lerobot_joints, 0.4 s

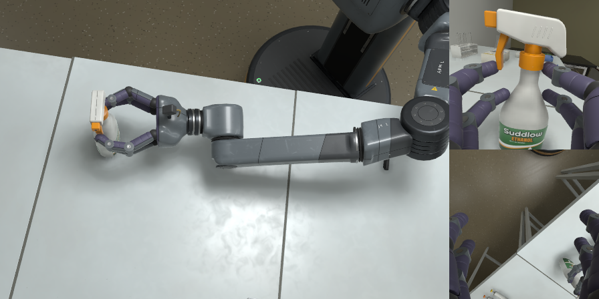R joints 153 41 -133 78 -49 105 114, 565 -243 273, 0 0 -100, 0 100 0, 151, tips 22 -87 176, 22 87 176, -22 87 176, -22 -87 176. L joints 103 34 -117 78 -63 -17 -96, 887 -30 137, 82 -58 2, -58 -81 8, 58, tips 22 33 177, 22 -44 176, -22 -31 176, -22 38 176. Torso joints 459. Camera 1040 434 1201, -28 -23 -93, -78 61 9
{"right_j1.pos": 153.3, "right_j2.pos": 41.3, "right_j3.pos": -133.4, "right_j4.pos": 78.1, "right_j5.pos": -49.1, "right_j6.pos": 104.9, "right_j7.pos": 114.3, "right_grip.pos": 100, "right_thumb_x.pos": 22.1, "right_thumb_y.pos": -87.4, "right_thumb_z.pos": 176.0, "right_index_x.pos": 22.1, "right_index_y.pos": 87.2, "right_index_z.pos": 176.1, "right_middle_x.pos": -22.1, "right_middle_y.pos": 87.2, "right_middle_z.pos": 176.1, "right_ring_x.pos": -22.1, "right_ring_y.pos": -87.2, "right_ring_z.pos": 176.1, "left_j1.pos": 103.5, "left_j2.pos": 34.4, "left_j3.pos": -116.7, "left_j4.pos": 77.9, "left_j5.pos": -63.3, "left_j6.pos": -17.3, "left_j7.pos": -96.4, "left_grip.pos": 38, "left_thumb_x.pos": 22.1, "left_thumb_y.pos": 32.7, "left_thumb_z.pos": 176.5, "left_index_x.pos": 22.1, "left_index_y.pos": -44.1, "left_index_z.pos": 176.2, "left_middle_x.pos": -22.1, "left_middle_y.pos": -30.8, "left_middle_z.pos": 176.1, "left_ring_x.pos": -22.1, "left_ring_y.pos": 37.8, "left_ring_z.pos": 176.1, "t1.pos": 458.6}

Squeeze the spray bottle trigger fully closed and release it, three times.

{"right_j1.pos": 153.3, "right_j2.pos": 41.2, "right_j3.pos": -133.4, "right_j4.pos": 78.0, "right_j5.pos": -49.1, "right_j6.pos": 104.9, "right_j7.pos": 114.3, "right_grip.pos": 100, "right_thumb_x.pos": 22.1, "right_thumb_y.pos": -87.4, "right_thumb_z.pos": 176.0, "right_index_x.pos": 22.1, "right_index_y.pos": 87.2, "right_index_z.pos": 176.1, "right_middle_x.pos": -22.1, "right_middle_y.pos": 87.2, "right_middle_z.pos": 176.1, "right_ring_x.pos": -22.1, "right_ring_y.pos": -87.2, "right_ring_z.pos": 176.1, "left_j1.pos": 103.5, "left_j2.pos": 34.4, "left_j3.pos": -116.7, "left_j4.pos": 77.8, "left_j5.pos": -63.4, "left_j6.pos": -17.3, "left_j7.pos": -96.3, "left_grip.pos": 15, "left_thumb_x.pos": 22.1, "left_thumb_y.pos": 6.8, "left_thumb_z.pos": 166.2, "left_index_x.pos": 22.1, "left_index_y.pos": -3.5, "left_index_z.pos": 164.6, "left_middle_x.pos": -22.1, "left_middle_y.pos": 3.2, "left_middle_z.pos": 161.6, "left_ring_x.pos": -22.1, "left_ring_y.pos": -2.1, "left_ring_z.pos": 161.9, "t1.pos": 458.6}
